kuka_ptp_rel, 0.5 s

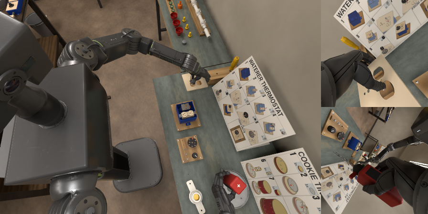R joints 40 72 -66 97 -14 46 -9, 494 -228 291, 79 56 -26, -58 82 0, 36, tips 19 10 104, 17 59 106, 2 57 106, -10 55 102, -24 83 88. L joints 42 48 -63 83 38 -49 42, 572 284 123, -6 0 -100, -100 0 6, 63, tips 13 -3 104, 17 -78 105, 3 -78 105, -11 -78 102, -24 -83 88. Torso joints 940. Base. Camera 286 -184 953, 3 40 -92, 98 -20 -6

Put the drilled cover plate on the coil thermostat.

R: GRIP(20.9)
L: PTP_REL {A1 -2.31, A2 -2.47, A3 -1.97, A4 11.98, A5 -9.57, A6 -9.54, A7 12.27}
L: GRIP(48.1)
